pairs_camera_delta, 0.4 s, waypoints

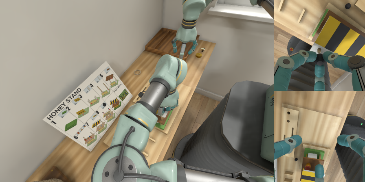R 241 -201 674, 10 59 80, 65 57 -50, 69, tips 0 -42 147, 37 22 146, -37 21 147. L 120 80 553, 10 59 80, -49 -67 55, 13, tips 0 15 146, 12 -7 146, -13 -7 146. Base. Camera 728, -10 -59 -80

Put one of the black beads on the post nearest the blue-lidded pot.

R: position x=+0 y=+0 z=+0 grip=+1 thumb thumb_x=+0 thumb_y=+0 thumb_z=+0 index index_x=+0 index_y=+0 index_z=+0 middle middle_x=-1 middle_y=+0 middle_z=+0 | L: position x=-1 y=+4 z=+5 grip=-13 thumb thumb_x=+0 thumb_y=-10 thumb_z=-5 index index_x=-13 index_y=+7 index_z=-7 middle middle_x=+12 middle_y=+8 middle_z=-7 | base forward=+0 left=+0 turn_left=+0.0
